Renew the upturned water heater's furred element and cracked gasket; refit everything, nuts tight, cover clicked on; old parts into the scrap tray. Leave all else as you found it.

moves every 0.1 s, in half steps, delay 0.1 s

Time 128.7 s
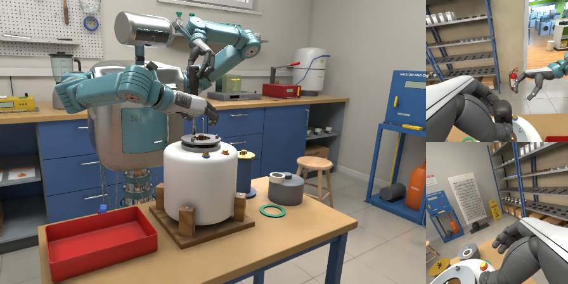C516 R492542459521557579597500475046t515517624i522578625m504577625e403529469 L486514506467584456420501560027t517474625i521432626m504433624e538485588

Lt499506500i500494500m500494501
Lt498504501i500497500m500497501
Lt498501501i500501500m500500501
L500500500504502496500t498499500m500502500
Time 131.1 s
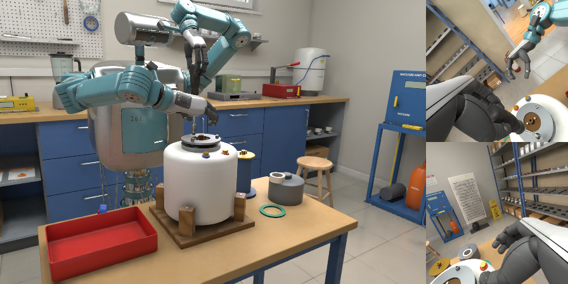C516 R492542459521557579597500475046t515517624i522578625m504577625e403529469 L486511505500600500443500582022t515473624i521436625m505435625e525476575

hold
hold
L515498493500534500500
L531496483500570500500
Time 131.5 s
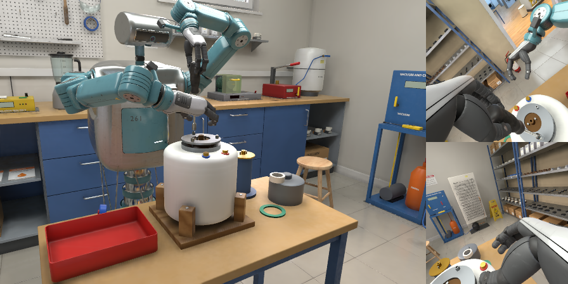C516 R492542459521557579597500475046t515517624i522578625m504577625e403529469 L486510505500600500445500583022t515473624i521436625m505435625e525476575

L542496480500584500500e562560518
L542494480500584500500e551558513
L538494480500584500500e540558500
L540496480500586500500e529554487
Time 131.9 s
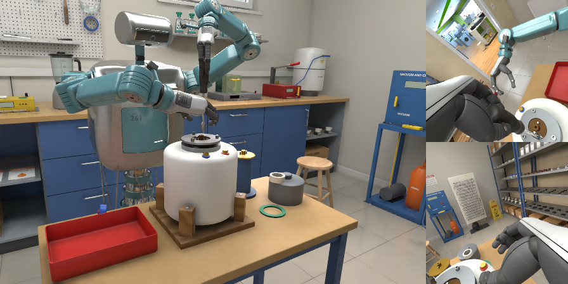C516 R492542459521557579597500475046t515517624i522578625m504577625e403529469 L494509501500600501501499600022t515473624i521436625m505435625e537487577

L540496478500584498500
L536494480498582498500
L531498483498572500500
L527500485500558500500
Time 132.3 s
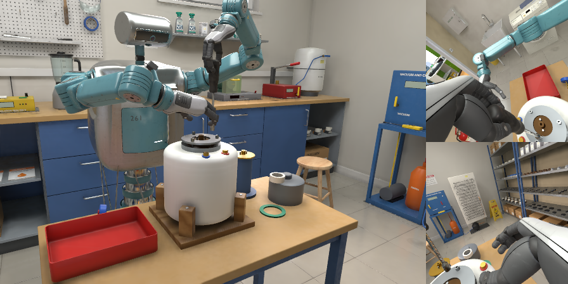C516 R492542459521557579597500475046t515517624i522578625m504577625e403529469 L502508496500600500557500582022t515473624i521436625m505435625e540497572

L517502490500540498500
L510504495500526498500
L504504500
L502506500
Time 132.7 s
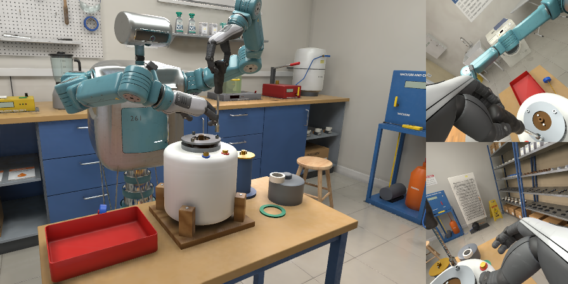C516 R492542459521557579597500475046t515517624i522578625m504577625e403529469 L505509494500600500577500564022t515473624i521436625m505435625e538500565

L502508500t505468487
L500508500
hold
hold
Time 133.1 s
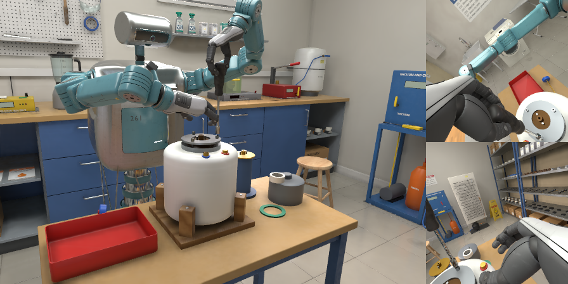C516 R492542459521557579597500475046t515517624i522578625m504577625e403529469 L506511494501600500577500564022t516472624i521436625m505435625e539501565

hold
L500500500
L500502500500502500500
L498502498
L498502498
L498502500
